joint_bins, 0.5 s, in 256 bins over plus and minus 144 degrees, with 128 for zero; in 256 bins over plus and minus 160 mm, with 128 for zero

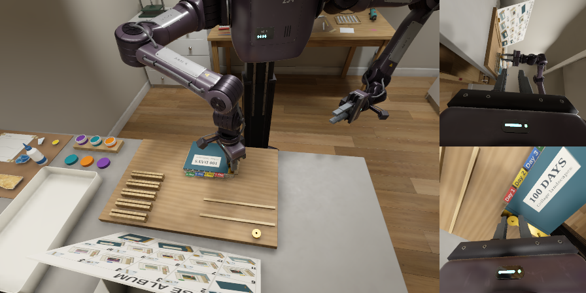R joints 90 43 -106 103 -74 -3 34, 457 -182 68, 0 0 -100, -90 -43 0, 24. L joints 26 89 -96 117 39 43 -38, 336 196 132, 48 -88 0, 0 0 100, 24. Torso joints 794. Base. Camera 922 -192 663, -68 -3 -73, 4 100 -8

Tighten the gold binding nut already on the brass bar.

129 128 126 128 129 128 183 1 129 128 127 128 128 128 128 56 130 128 128 128
